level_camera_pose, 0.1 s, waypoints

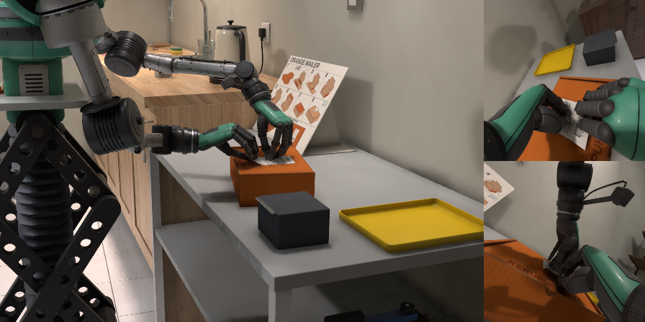R 21 383 1462, 75 65 8, 65 -76 4, 0, tips 15 41 124, 21 52 125, 5 54 125, -12 51 120, -28 50 109. L 70 384 1470, -8 99 -11, -78 1 63, 0, tips 15 -41 124, 21 -51 126, 5 -48 124, -12 -50 121, -27 -53 110. Base. Camera 1249, 0 26 96, 100 0 0
R505596615575565508565424504000t500500500i500500500m500500500r500500500l500500500 L518596618492599489422501563000t500500500i500500500m500500500r500500500l500500500 B500500500

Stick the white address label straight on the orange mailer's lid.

R506595616575566508565424504001t500499500i499500500m500501500r500501500 L517599618491599489422500563000t501497499i500502499r500499500l500499500 B500501500
